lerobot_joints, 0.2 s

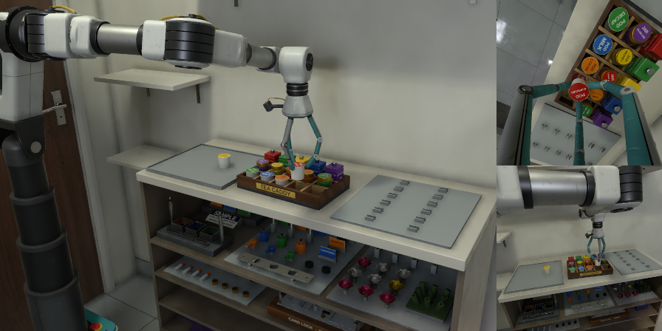R joints 80 85 -95 91 89 -76 10, 433 -657 109, -1 0 -100, 100 -8 -1, 40, tips 0 -27 199, 22 13 199, -23 13 200. Torso joints 496. Base. Camera -709 -1269 604, 77 53 -36, 55 -83 -4
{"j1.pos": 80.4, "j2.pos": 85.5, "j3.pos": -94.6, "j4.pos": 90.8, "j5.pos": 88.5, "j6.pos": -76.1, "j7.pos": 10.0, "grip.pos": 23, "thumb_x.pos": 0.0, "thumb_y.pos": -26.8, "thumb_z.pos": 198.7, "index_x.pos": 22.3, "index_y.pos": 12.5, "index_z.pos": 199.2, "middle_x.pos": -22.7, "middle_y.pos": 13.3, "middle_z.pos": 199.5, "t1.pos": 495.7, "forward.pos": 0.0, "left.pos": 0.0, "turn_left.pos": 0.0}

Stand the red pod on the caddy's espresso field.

{"j1.pos": 78.5, "j2.pos": 84.5, "j3.pos": -97.7, "j4.pos": 89.7, "j5.pos": 88.3, "j6.pos": -70.5, "j7.pos": 10.2, "grip.pos": 14, "thumb_x.pos": 0.0, "thumb_y.pos": -24.4, "thumb_z.pos": 198.3, "index_x.pos": 18.2, "index_y.pos": 10.2, "index_z.pos": 198.3, "middle_x.pos": -19.3, "middle_y.pos": 11.4, "middle_z.pos": 198.8, "t1.pos": 497.1, "forward.pos": 0.0, "left.pos": 0.1, "turn_left.pos": 0.0}
